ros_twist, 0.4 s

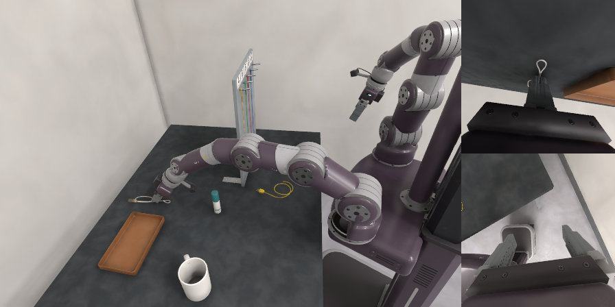R 242 -310 189, 32 5 -95, 14 -99 -1, 94. L 713 404 22, 55 31 -78, -49 87 0, 2. Base. Camera -45 766 789, 55 -58 -60, -77 -63 -9

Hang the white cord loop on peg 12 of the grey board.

right_twist: {linear: {x: -0.001, y: 0.000, z: 0.000}, angular: {x: 0.00, y: 0.00, z: 0.00}}
right_gripper: {position: 0.094}
left_twist: {linear: {x: -0.043, y: -0.025, z: 0.028}, angular: {x: 0.00, y: 0.00, z: 0.00}}
left_gripper: {position: 0.036}
cmd_vel: {linear: {x: 0.000, y: 0.000}, angular: {z: 0.000}}
